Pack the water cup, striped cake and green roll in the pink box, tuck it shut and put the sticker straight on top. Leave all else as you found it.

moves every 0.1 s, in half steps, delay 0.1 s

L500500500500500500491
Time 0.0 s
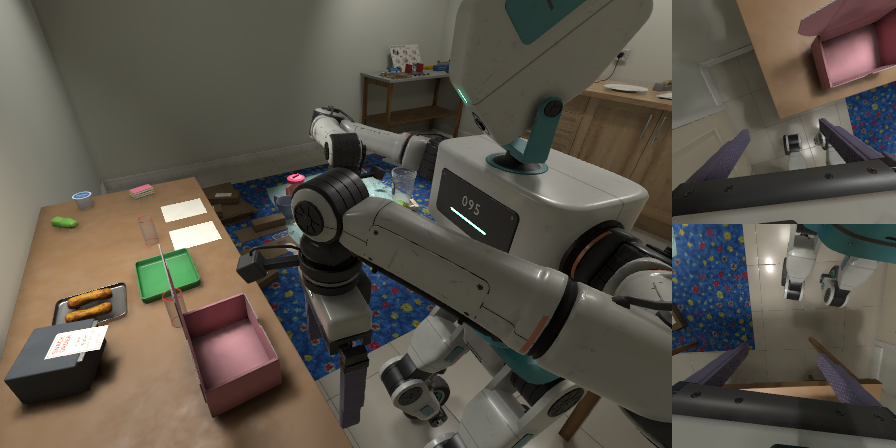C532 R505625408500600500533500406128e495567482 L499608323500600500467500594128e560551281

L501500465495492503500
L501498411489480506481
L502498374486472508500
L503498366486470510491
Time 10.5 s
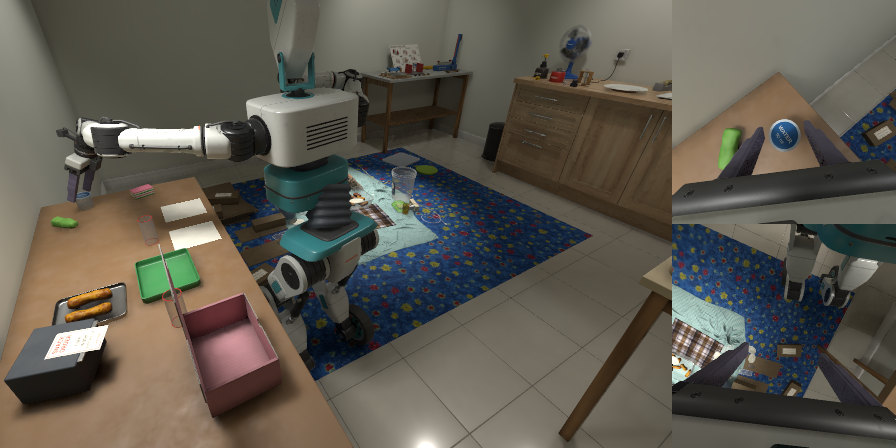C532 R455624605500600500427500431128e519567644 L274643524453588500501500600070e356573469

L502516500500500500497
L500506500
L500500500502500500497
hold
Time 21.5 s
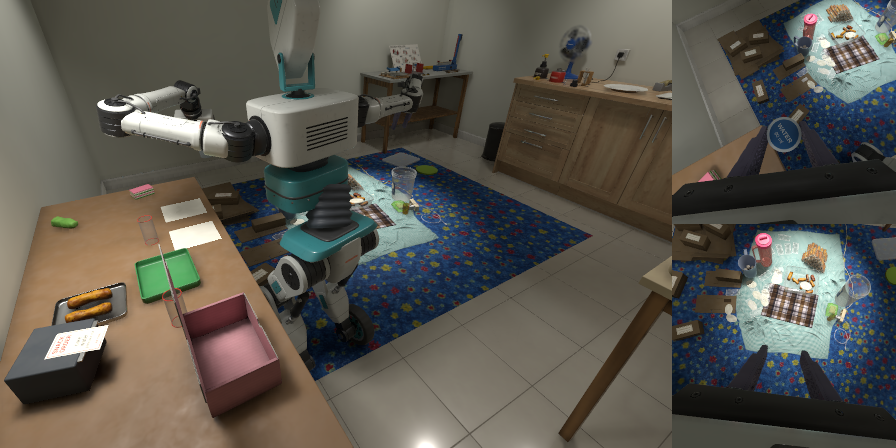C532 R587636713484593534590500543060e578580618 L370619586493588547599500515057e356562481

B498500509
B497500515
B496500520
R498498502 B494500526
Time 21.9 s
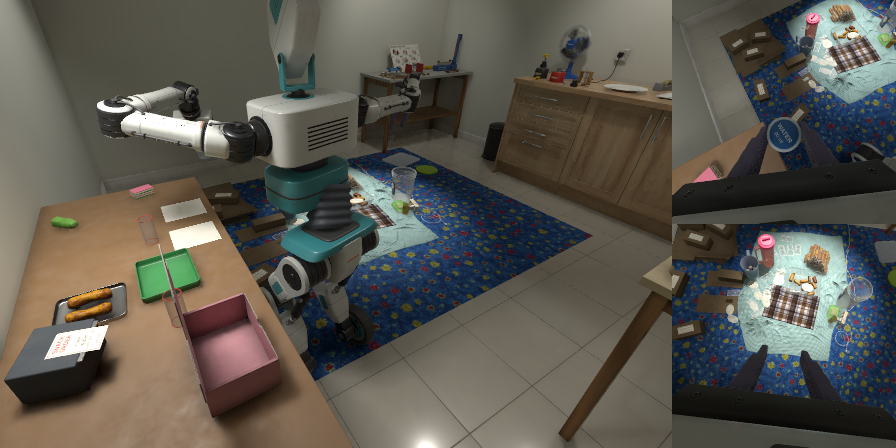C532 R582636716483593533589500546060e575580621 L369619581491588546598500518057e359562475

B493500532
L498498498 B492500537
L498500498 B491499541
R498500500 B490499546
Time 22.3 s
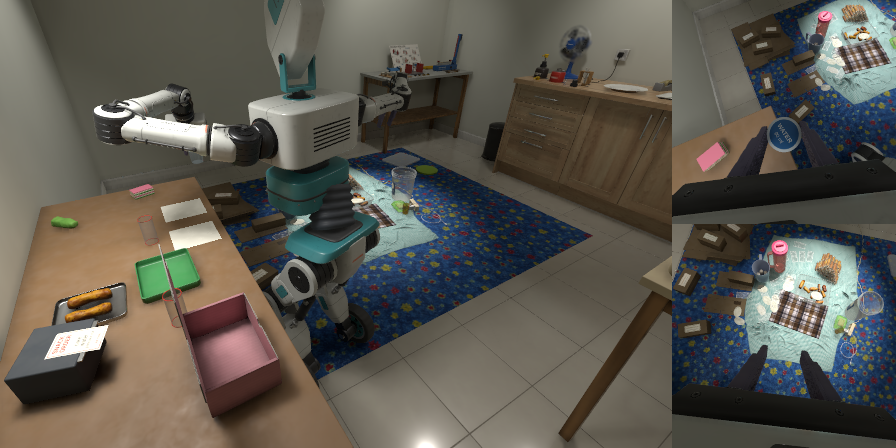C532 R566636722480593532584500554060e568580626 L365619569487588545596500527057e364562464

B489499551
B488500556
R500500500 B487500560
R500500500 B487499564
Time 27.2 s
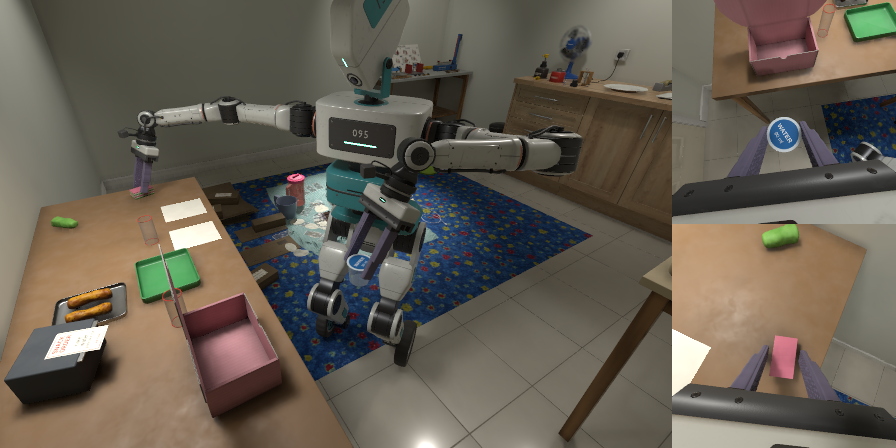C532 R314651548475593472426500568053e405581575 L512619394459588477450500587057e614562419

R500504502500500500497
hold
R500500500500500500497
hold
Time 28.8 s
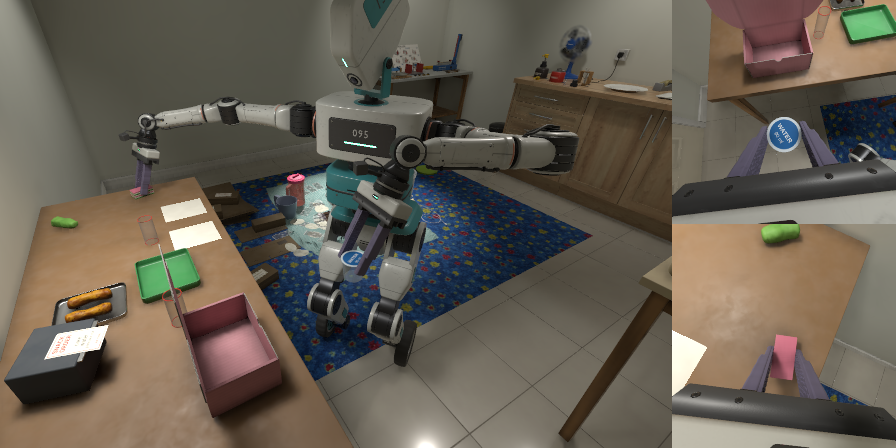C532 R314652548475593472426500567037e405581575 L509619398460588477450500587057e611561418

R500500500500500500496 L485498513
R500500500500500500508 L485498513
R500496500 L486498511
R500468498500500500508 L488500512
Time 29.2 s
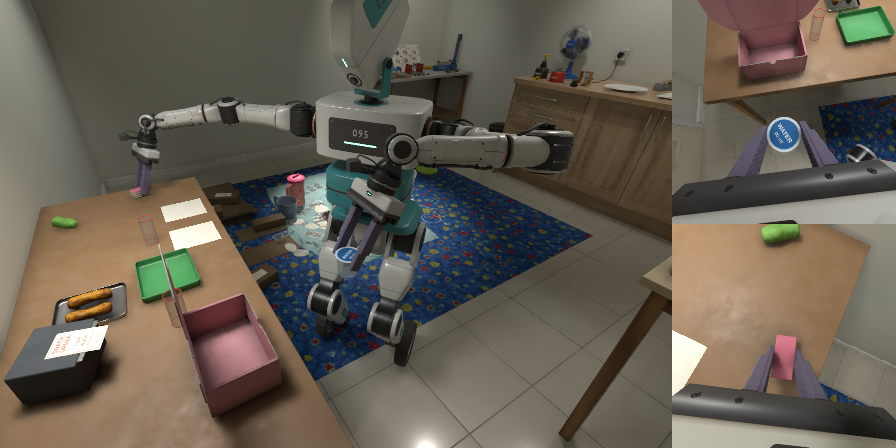C532 R314651548475593472426500567035e405581575 L505619401460588477450500587057e607560417

R503436496 L487500514
R514430490 L487498514
R528442481 L485498513
R543460466e523510537 L485498515
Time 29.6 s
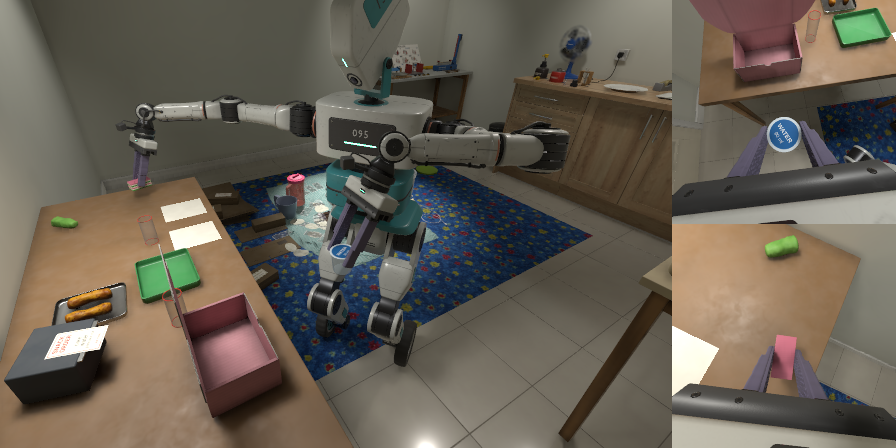C532 R316639547475593473426500568035e408580579 L502619404460588477450500587057e604559416

R558472454e529514542 L487498514
R572476445e531510543 L487498514
R581476440e529504538 L487500514
R588474433e523504529 L487500514
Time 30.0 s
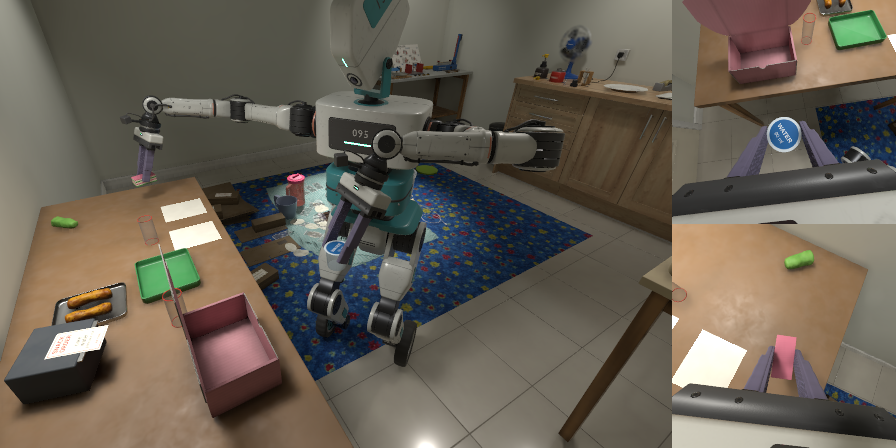C532 R329633536474593473427499568034e415583588 L499618407460588477450500587057e601558415

R593472430e517506519 L485500513
R594472426e513504515 L485498513
R596472427e507500507 L488498512
R598472425e498500498 L488498512
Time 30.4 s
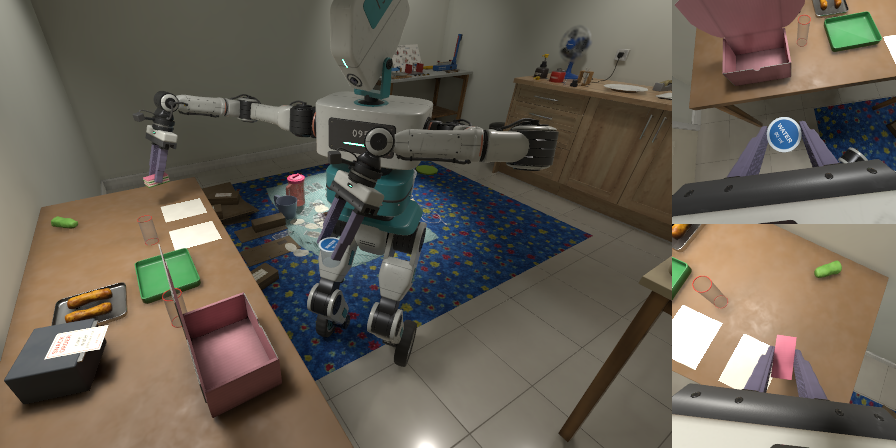C532 R349627521473592473427499568034e418584592 L496618410460588477450500587057e597558415

R596470425 L485498513
R596472425 L485500513
R598472425 L487500514
R596470425e467492459 L487498514
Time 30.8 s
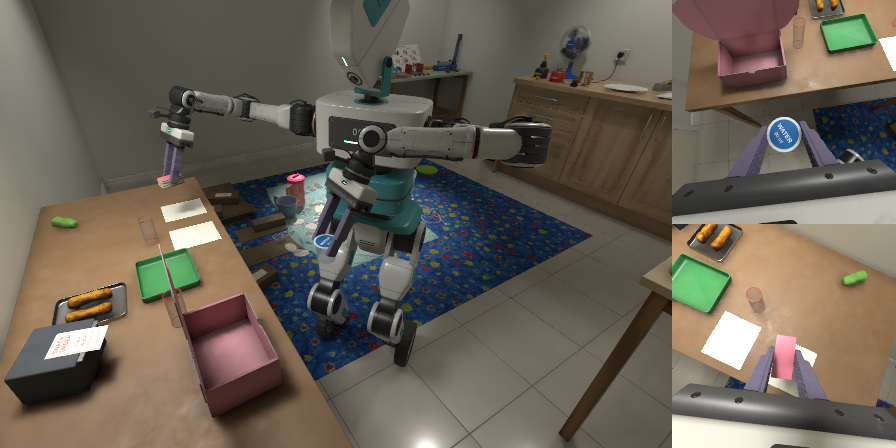C532 R370620505474593473427499568034e415582588 L493618413460588477450500587057e594556415

R596470425e461492448 L487498514
R596472425e457486437 L485498513
R596472427 L485498513500498502500
R595470429 L487498514
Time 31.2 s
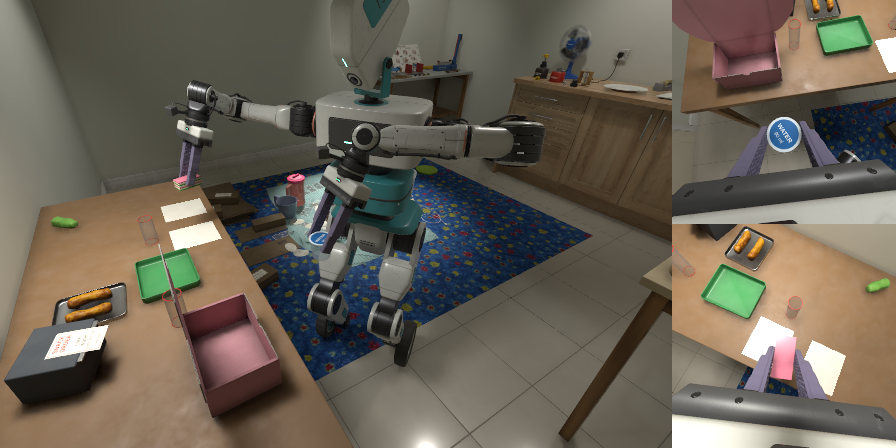C532 R391613489474593473426499568034e405579575 L490618416460588477450500586057e590556415

R595470429 L487498514
R596470427 L486498511
R594470426 L486498511
R593470428e489456378 L487498514
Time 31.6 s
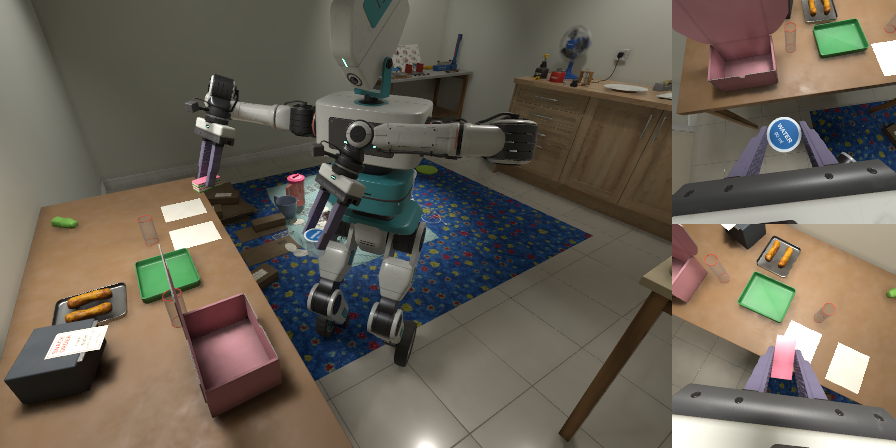C532 R409608475474593473426499568034e399574557 L487618418459588476449500586057e587555415

R588472433 L487498514e483488505
R555482460
R517496487
R500500500 L500500502
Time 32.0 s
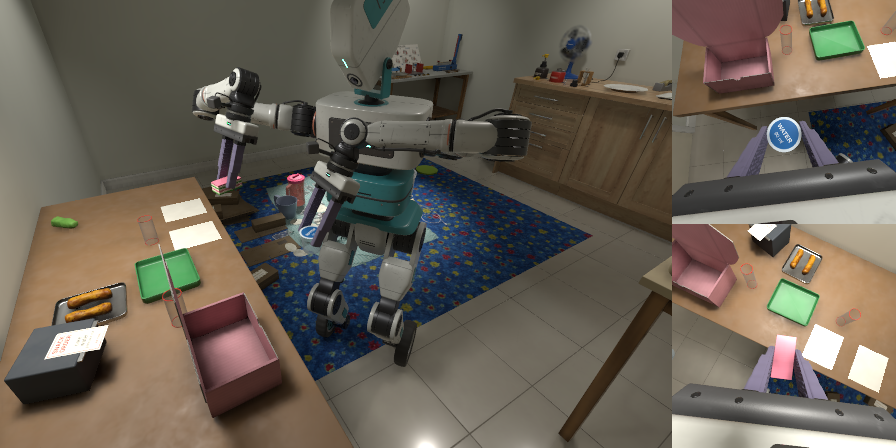C532 R427602462474593473426499568034e398565534 L485617420459588476449500586057e584553415

hold
R500500500
B506500500
B517500500
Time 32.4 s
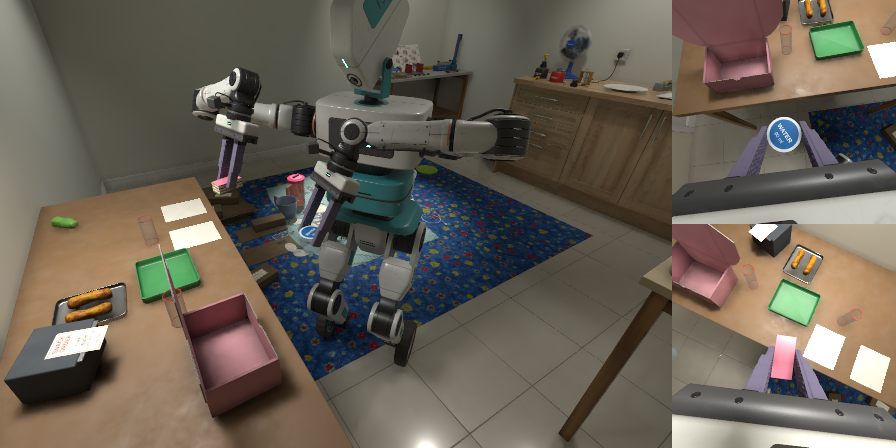C532 R427602462475593472426500567034e398566534 L484617421459588476449500586057e584553414

B529500499
B540500499
B549500499
B556500499
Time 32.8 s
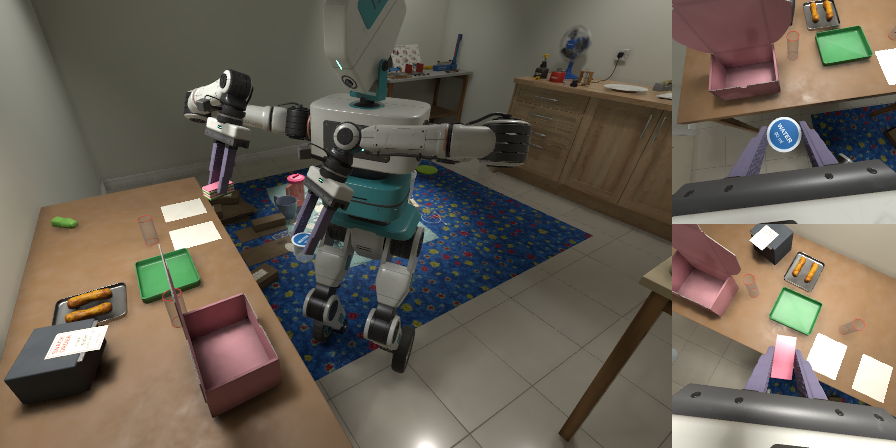C532 R422602452474593472426500568034e393566524 L480617411459588476450500586057e579553405

B560500499
B563500499
B564500499
B563500499
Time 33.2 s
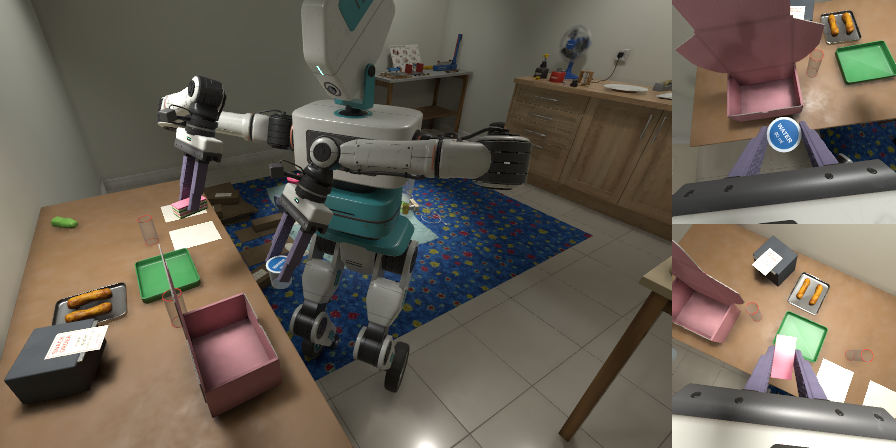C532 R409602425474593473427500568034e379566495 L466617384459588476450500586057e564553374

B559500499
B553500499
B544500499
B535500499
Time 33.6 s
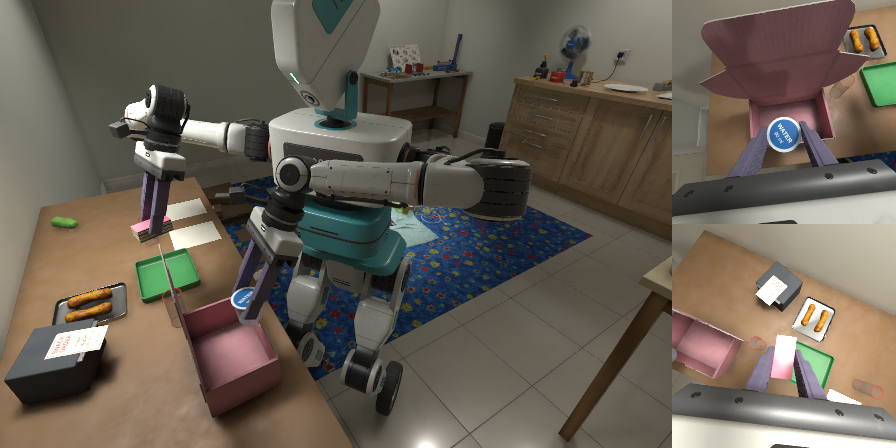C532 R399602405474593473427500568034e371566478 L456618363459588477450500587057e556553357

B524500500
B513500500
hold
hold
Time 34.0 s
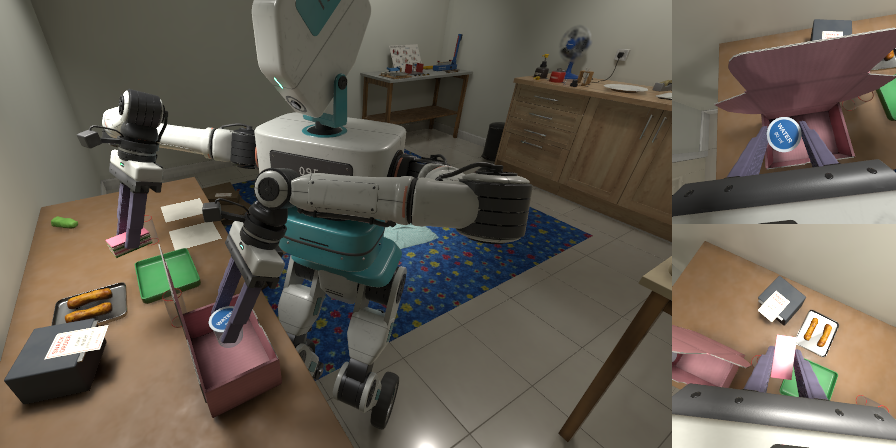C532 R394602394474593473427500568034e366566467 L451618352459588477450500587057e551553346

hold
hold
hold
L475510512
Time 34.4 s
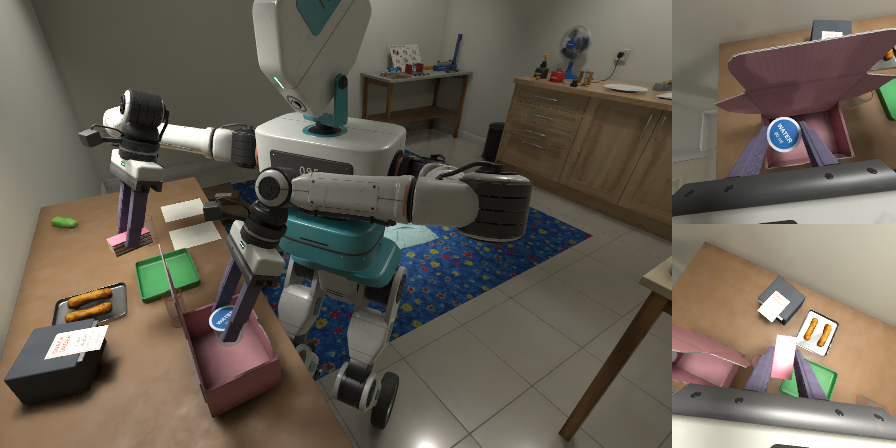C532 R394602395474593473427500568034e366566468 L451618353459588477450500587057e551553347

L451520521
L442524526500498500500
L447520522500498500500
L469512514
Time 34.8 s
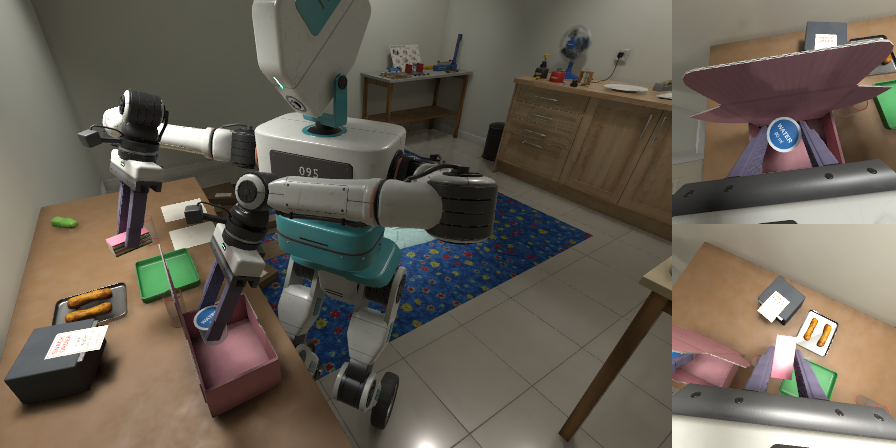C532 R394602395474593473427500568034e366566467 L440622358459588476449500586057e537555347

hold
L500498500
hold
hold
hold
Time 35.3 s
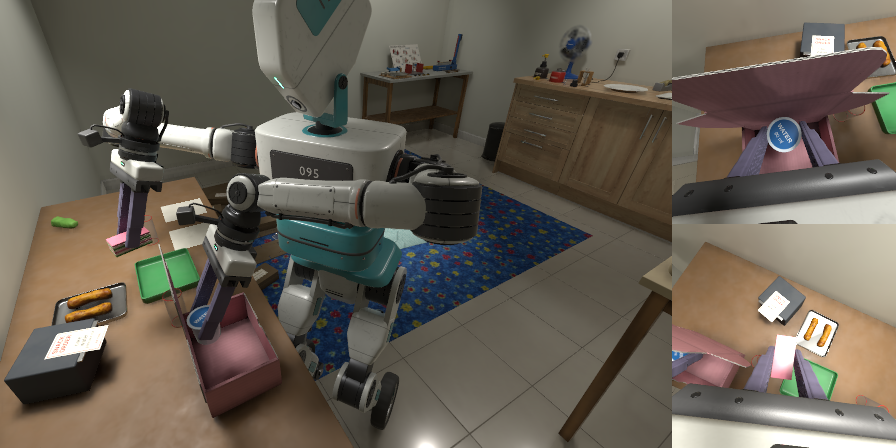C532 R394602395474593473427500568034e366566467 L439623358459588476449500586057e536555348

L502536500
L502572500
L502586502
L500578502
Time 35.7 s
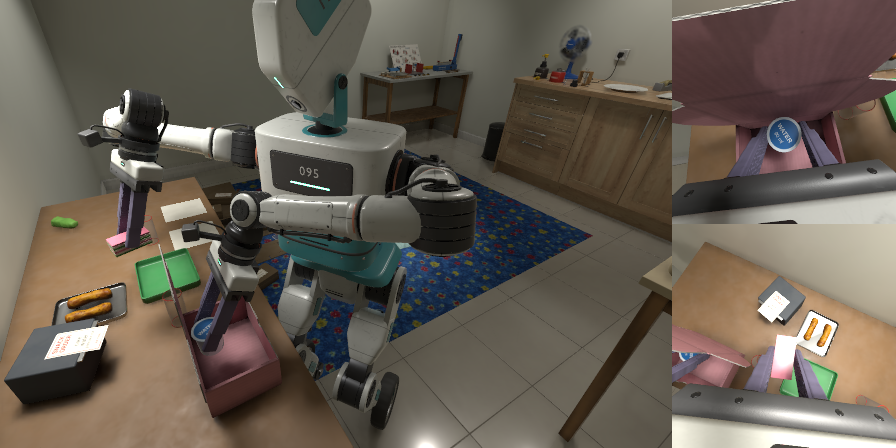C532 R394602395474593473427500568034e366566468 L439633358459588476449500586057e535559347

L500562500
L500542498500500500508
L500520500
L500508500
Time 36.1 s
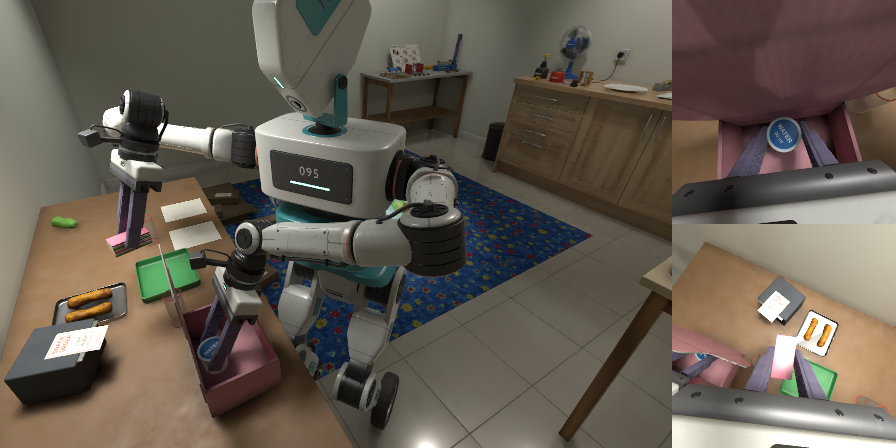C532 R394602395474593473427500568034e366566467 L439645358459588477450500586058e533566345

hold
hold
hold
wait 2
R533516519512502488500 L500478500
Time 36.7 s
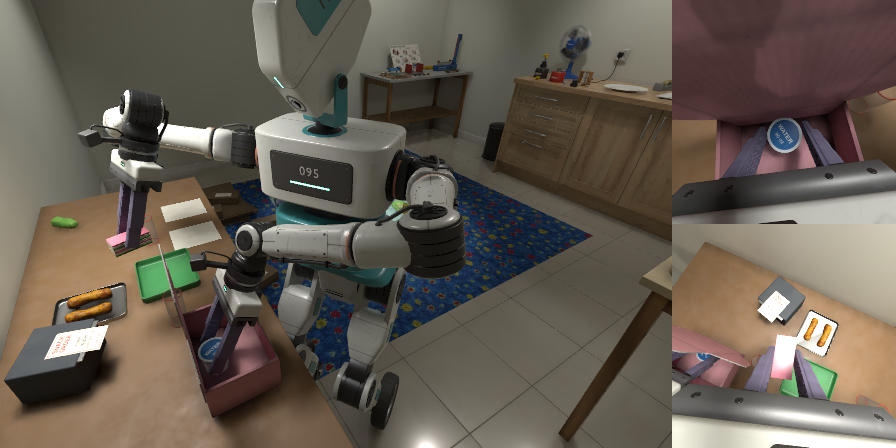C532 R394602395474593473427500568034e366566467 L439646358459588476450500586065e533567345

R568534538525506476500 L500454500e505468505
R584538541528508469500 L500430500
R585534533529508467500 L505418497502496498497
R586528517526508468500 L524420482515478499500
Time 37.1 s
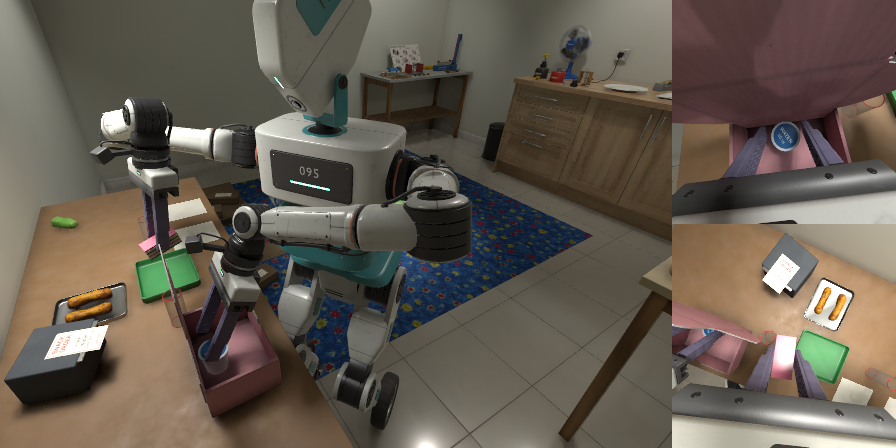C532 R410610403494600493430501572034e367566460 L439632358460588476448499586065e535559347

R588524499523510476500 L546430462527456497500
R580524477512512490500 L567444446536436495500
R569524458501512504500 L577454439538422493497
R558526444491512515500e538476418 L580458436536416491500
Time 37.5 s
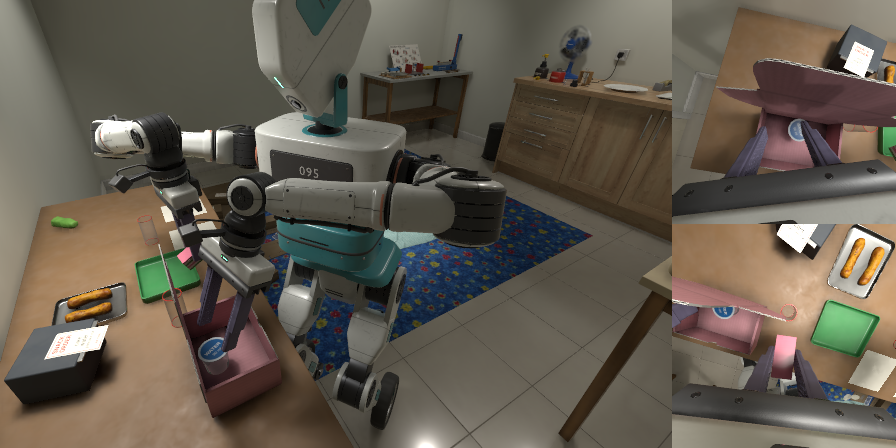C532 R428615398502600503437499578034e371566444 L453618348472594484416484552059e546555346

R549530436483512523500e547474415 L582458436533416488497
R543534433478512528500 L582458436529416485500
R541538435476512530500 L582458434526414483497
R539542436476512530500 L582458434522414480500e506474511
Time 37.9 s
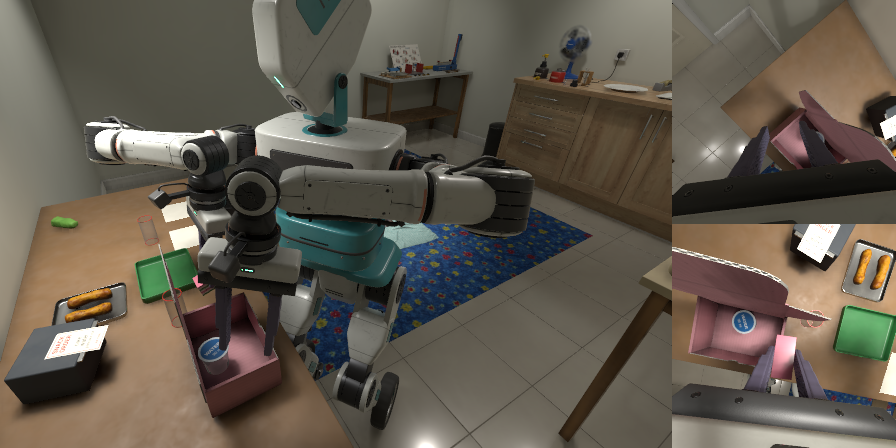C532 R438623384481598490445498584034e384561425 L471609333489599494402489486053e552551347

R536540442478510528500 L576458441516420481497
R521524465484506517500 L545474466509450487500
R506508489 L514492489501484494497
hold
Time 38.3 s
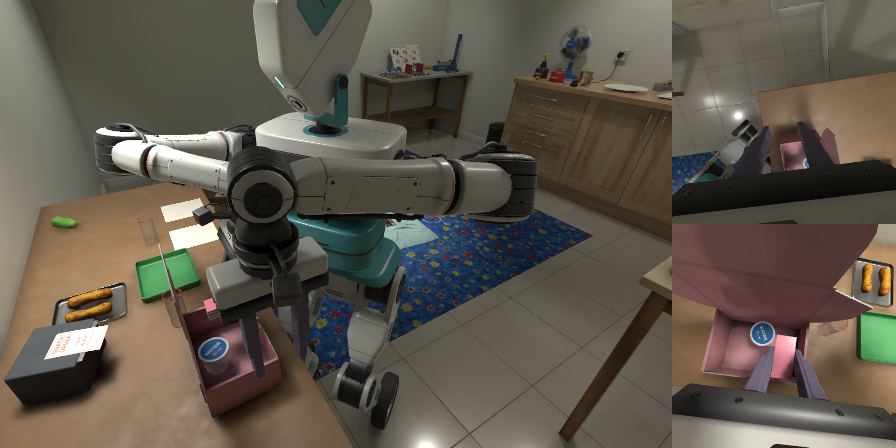C532 R443629376467593481450500586034e394560414 L481603325500600501414500449047e552548349

R498498500 L498500500498502500497
hold
L500500500500500500497
hold
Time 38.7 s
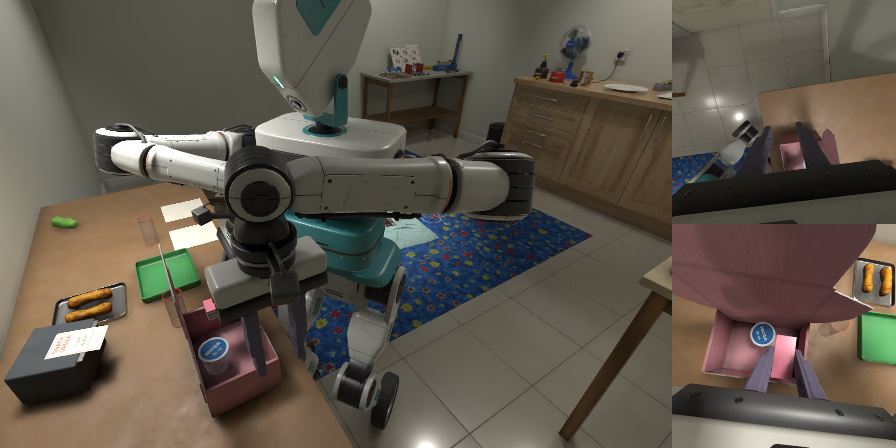C532 R443629376468593481450500586034e394560414 L481603325500600500414500450041e551547349

L500500500500500500497
hold
L500502500500500500497
hold
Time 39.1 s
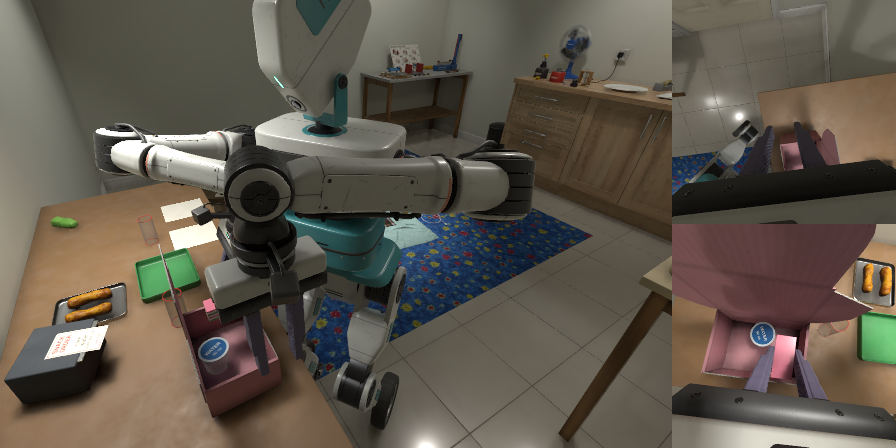C532 R443629376468593481450500586034e394560414 L481603325500600500414500449035e551547349

L500500500500500500497
hold
R500512500 L500500500500500500497
R500546500
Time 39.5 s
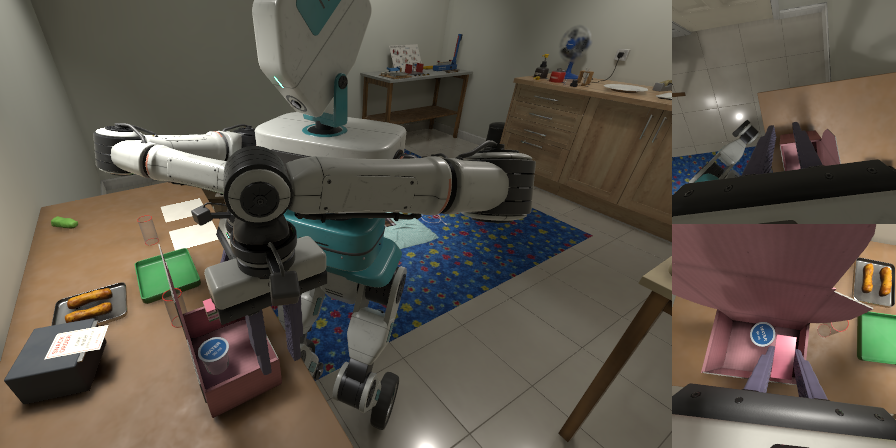C532 R443630376468593481450500586034e394561414 L481603325500600500414500449029e551548349

R502574502 L500500500500500500497
R502582500
R502574500
R500554500
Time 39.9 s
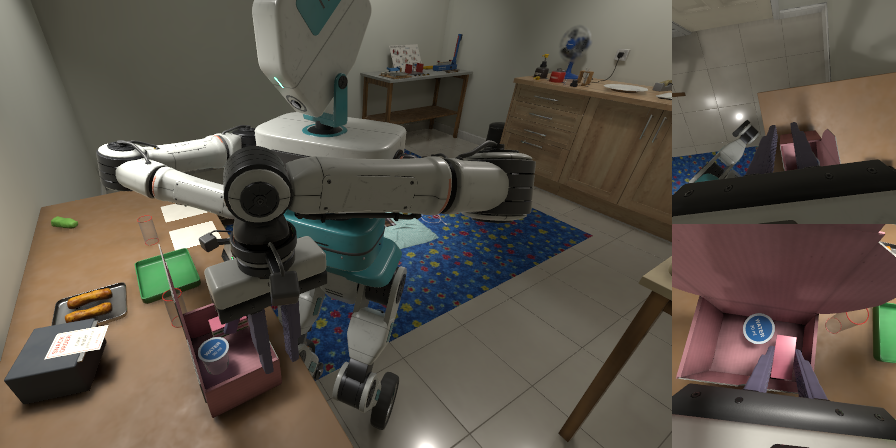C532 R443644376467593481450500586034e394568412 L481603325500600500414500449026e551548349

R500534500500500500512
R500516500
R500506500
hold
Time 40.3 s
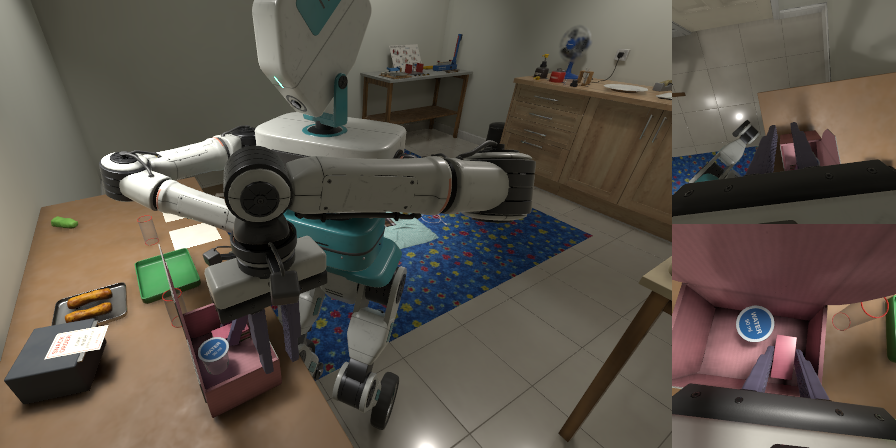C532 R443651376467593481450500586046e395573411 L481603325500600500414500449026e551547349

hold
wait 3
R500476500
R500448500e497464507
R500418502
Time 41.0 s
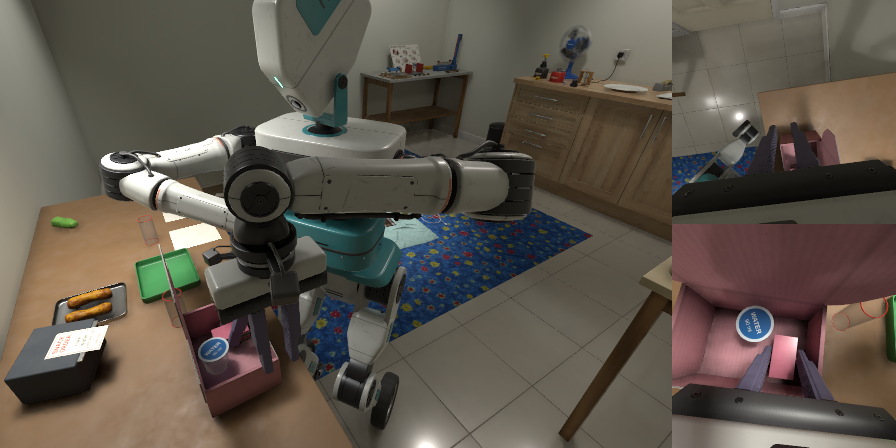C532 R443648376468593481450500586046e395569412 L481603325500600500414500449026e551548349

R490404508504494501500
R458424537515476505500
R426456565527458507503
R407478580533450508500e430480588
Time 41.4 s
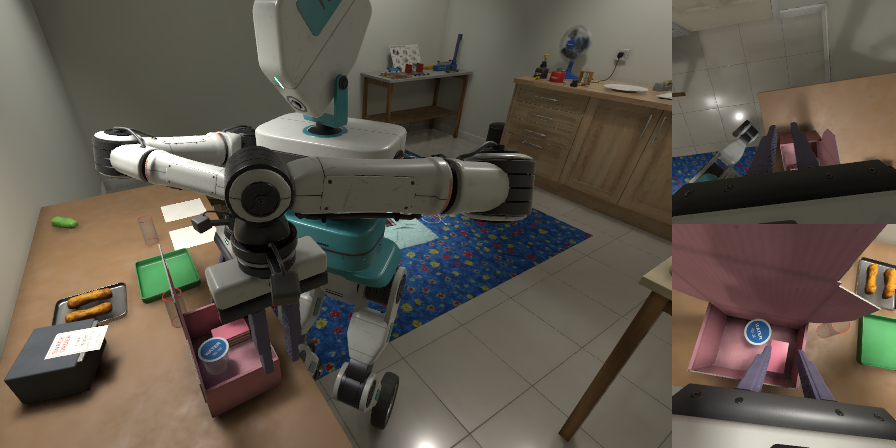C532 R439632380468593483443495582046e391562417 L481603325500600500414500449026e551548349

R403488583533450508500e434476601
R402494585531450508500e436494610
R400498585531452506504e441512617
R397500580532454504500e450524623
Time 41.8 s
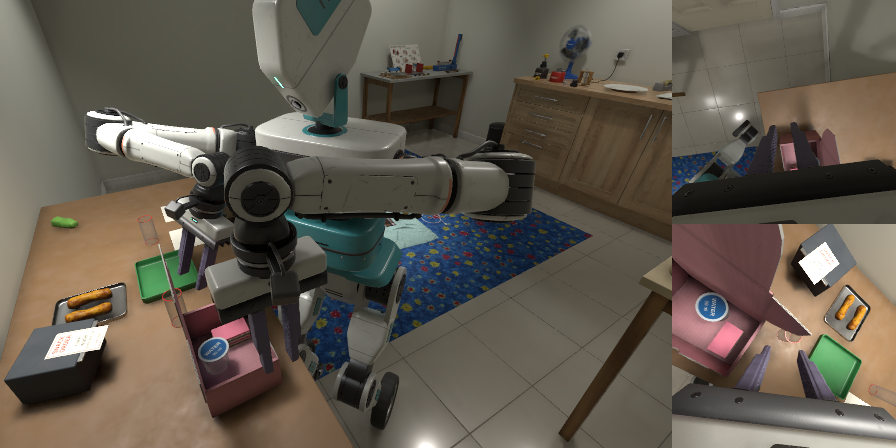C532 R418628397467594492418475551049e375558439 L481603325500600500414500449026e552548349

R397500580530454504500e461532629
R397502580528456503500e473538631
R395504578526458503500e487542632
R396508576526460501500
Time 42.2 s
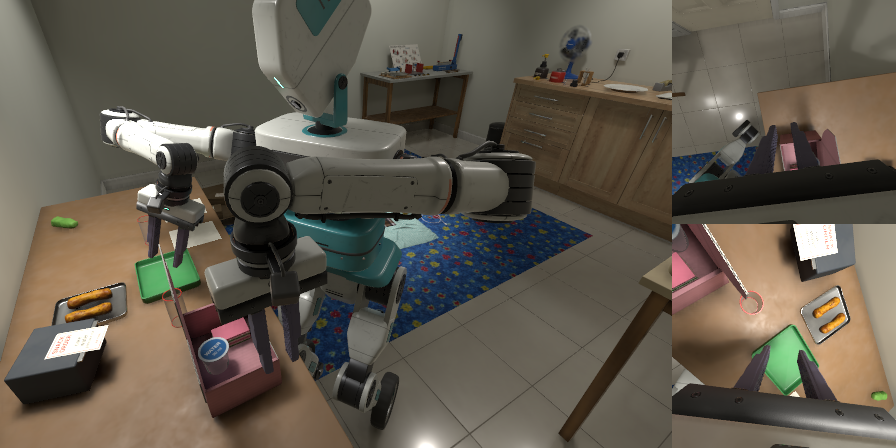C532 R393628417466594502406466509050e366568476 L481603325500600500414500449026e552548349

R394508575524460501503
R394508575522462500500
R394508573522462500500
R393510571520464502500
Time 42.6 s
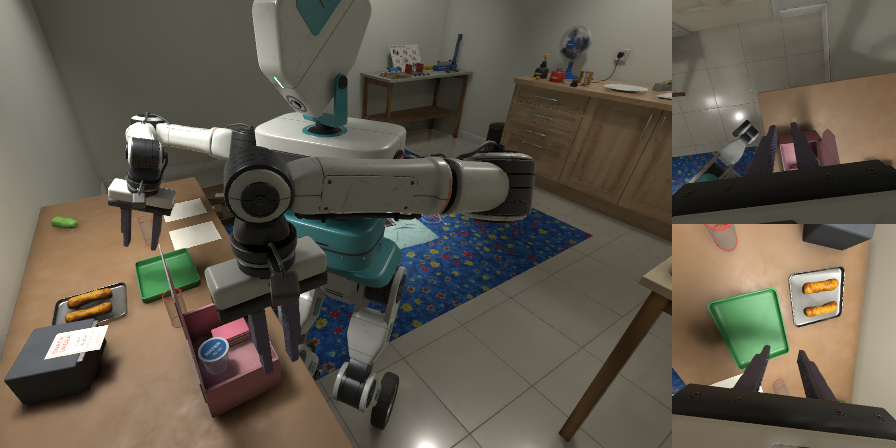C532 R371629433466594507408469475050e371578501 L481603325500600500414500449026e552548349

R390510573518464501504
R390510573518464499500e539536562
R391512571518466499500
R391512569516466499500
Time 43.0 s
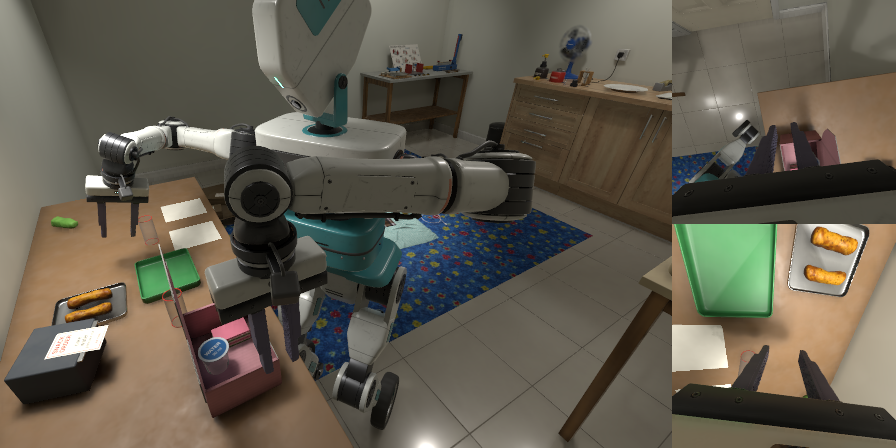C532 R348631449465593510419475447054e379586516 L481603325500600500414500449026e552548349

R389512570516466501500
R389510570516466501500e518508522
R389510568514468501503e512508512
R388510566514468501500e503498505
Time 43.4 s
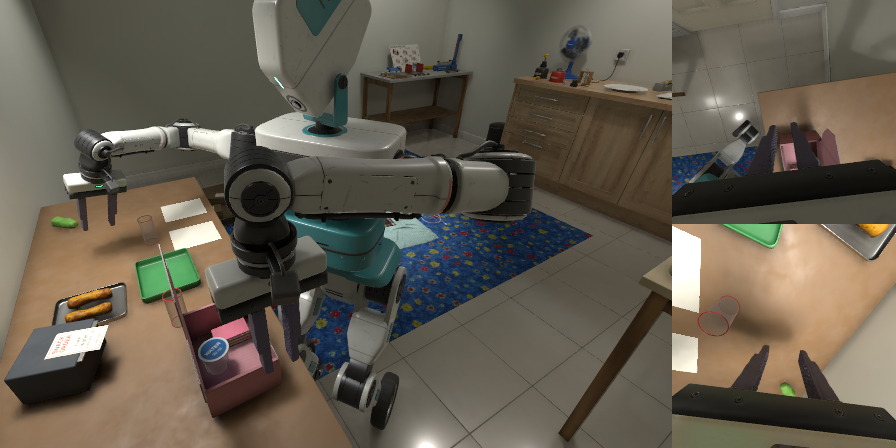C532 R325634464464593512435484426054e383588521 L481603325500600500414500449026e552547349

R387510568514468501500e496492497
R387508568512468500500e493494493
R388506566512468500500e487492483
R392504563512470502500e479488473
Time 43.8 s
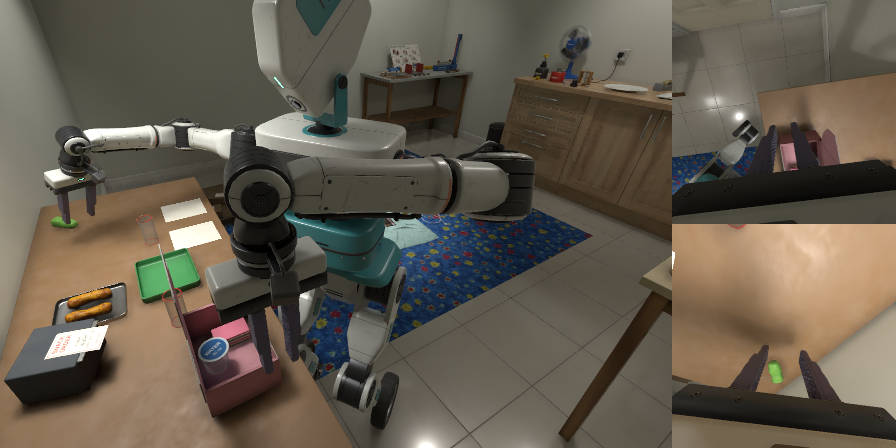C532 R301636478463592510455492411057e381586519 L481603325500600500414500449026e551548349

R397502560512472502500e472482464
R404502555510474502500e470484455
R418500547508476502500
R450498529506486503500
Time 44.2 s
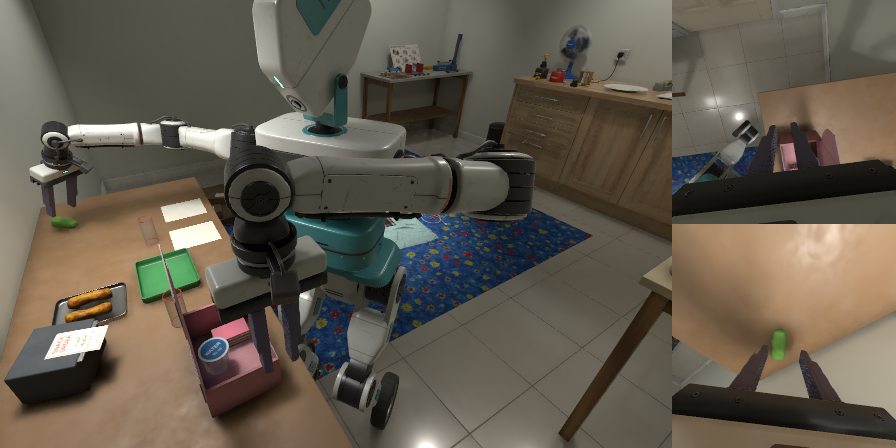C532 R282637489462592509472498404057e376583512 L481603325500600500414500449026e552548349

R480498510
hold
hold
hold
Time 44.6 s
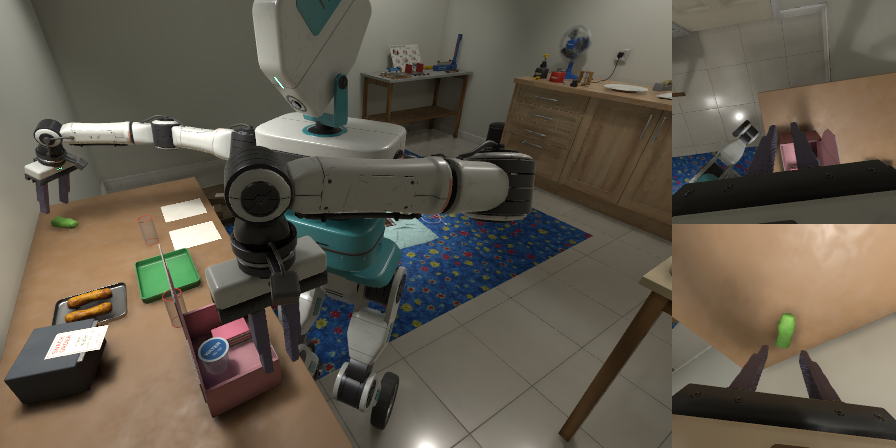C532 R276636493461592508478499402057e374581508 L481603325500600500414500449026e551548349

hold
R500526500502502500497
R502552500500504500496
R500558500500504500500
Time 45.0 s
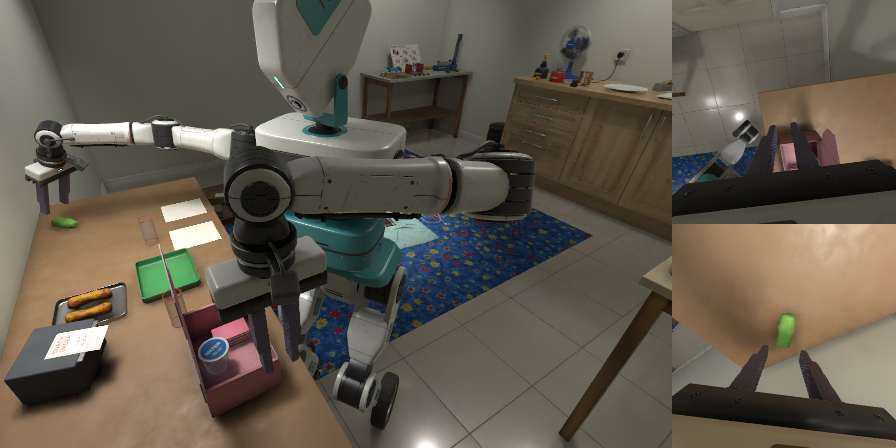C532 R276639493460591509478500403057e374582508 L481603325500600500414500449026e551548349

R502552500500504500500
R500540498500502500497
R500530500
R500516500498500500497
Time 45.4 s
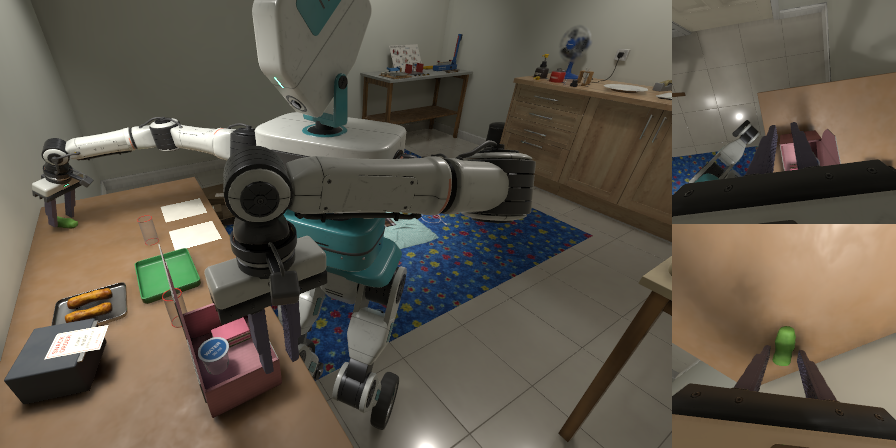C532 R276650493461591511475501403050e374582508 L481603325500600500414500449026e551548349

hold
R500500500500500500497
hold
R500500500500500500497
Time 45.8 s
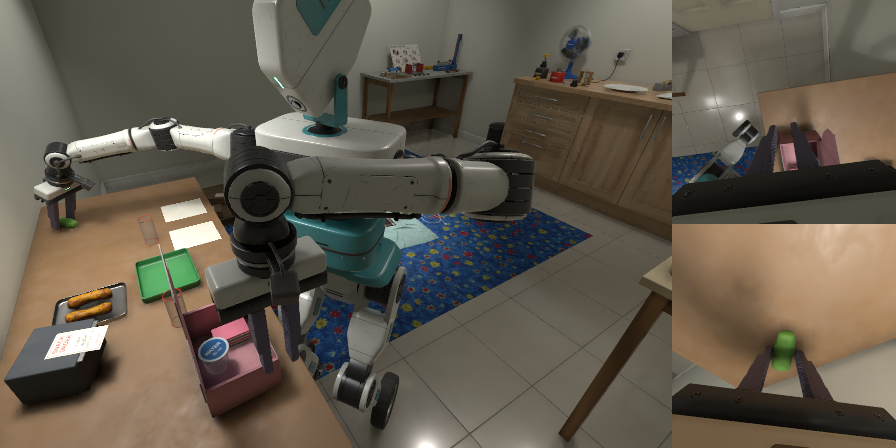C532 R276652493461591510475500403044e374582508 L481603325500600500414500449026e551548349

hold
R500498500500500500497
hold
R500500500500500500497
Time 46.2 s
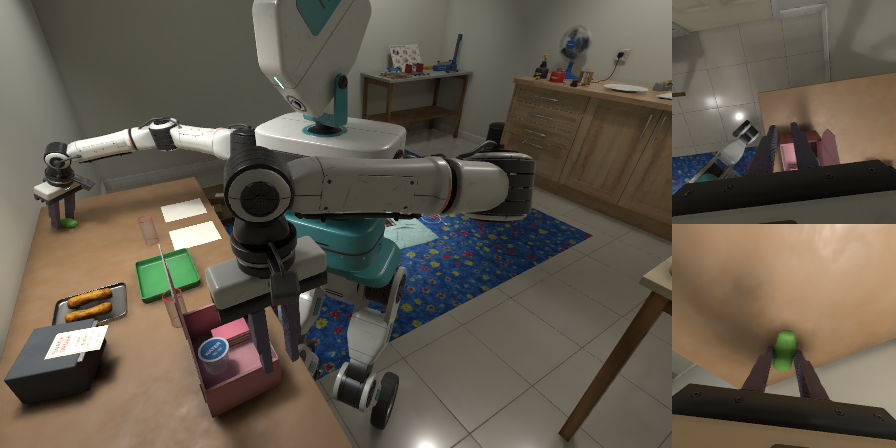C532 R276652493461591510475500403038e374582508 L481603325500600500414500449026e551548349

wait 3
R500500500500500500497
R500500500500500500496
R500500500500500500508
hold
R500500500500500500508
hold
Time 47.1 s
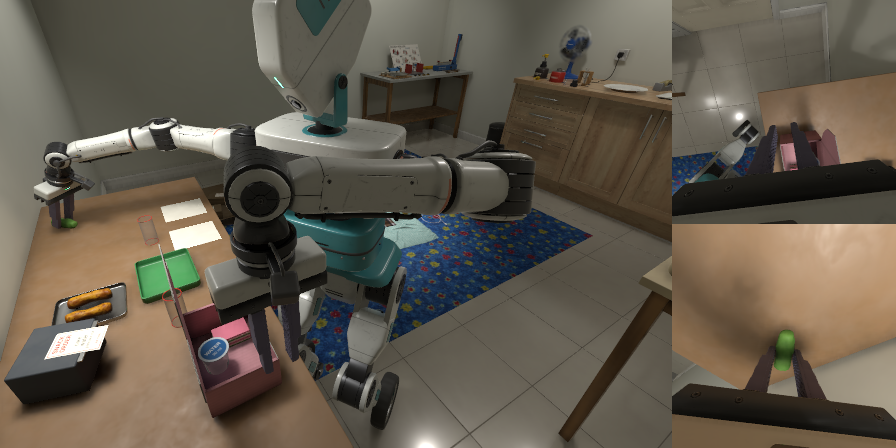C532 R276652493461591510475500403033e374582508 L481603325500600500414500449026e551548349

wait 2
R500488500
R500456500
R509434494500498500500
R528436481500498498500
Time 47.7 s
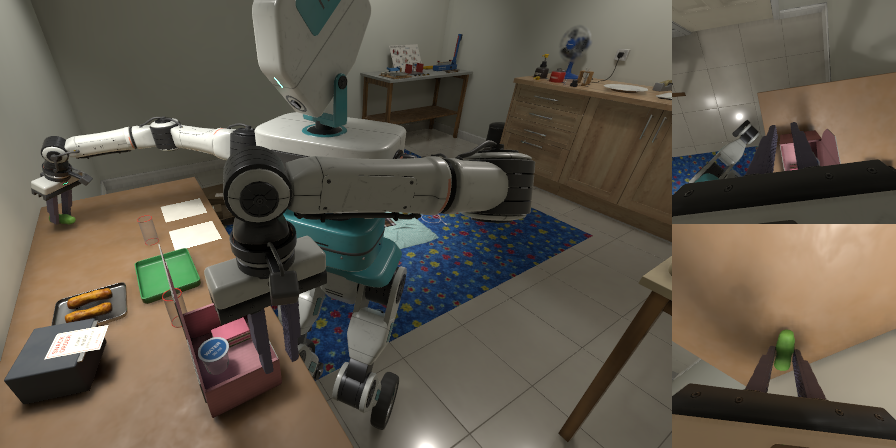C532 R276646493461591510475500403032e374582508 L481603325500600500414500449026e551548349

R551450467501496496500
R576466454500494492500e522516533
R595478443498492491500e524520535
R602484436498490489500e521516528
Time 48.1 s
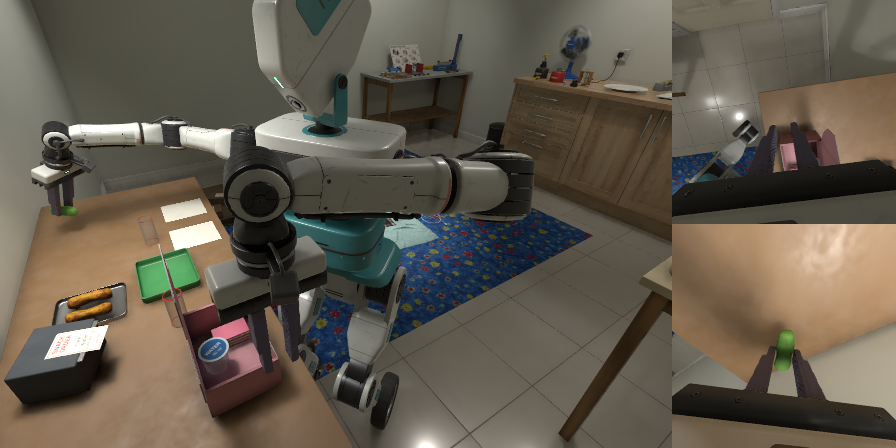C532 R289636484463593508479500402032e378583515 L481603325500600500414500449026e551548349

R606484435498490489500e516510521
R608484435498492489500e511506514
R610484436498492487500e508504510
R610484436498490487500e502500502
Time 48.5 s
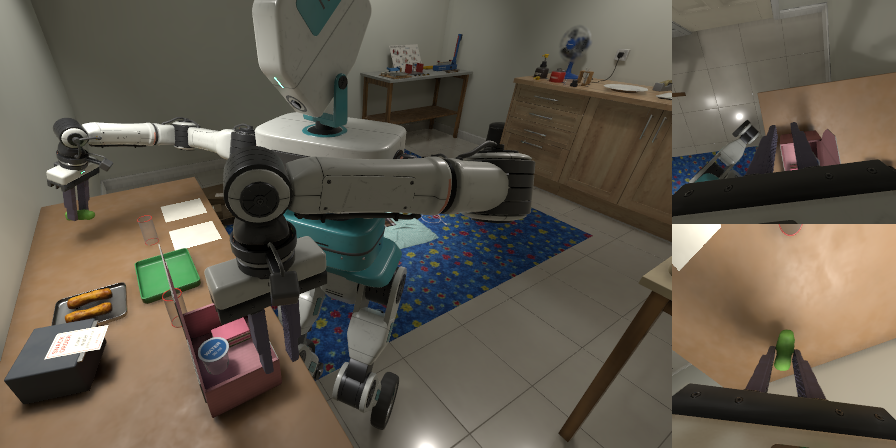C532 R312632471468595505485500401032e382586520 L481603325500600500414500449026e551548349

R608482435500490490500e498504498
R610482436500490490500
R610482436498490489500
R610484438498490489500
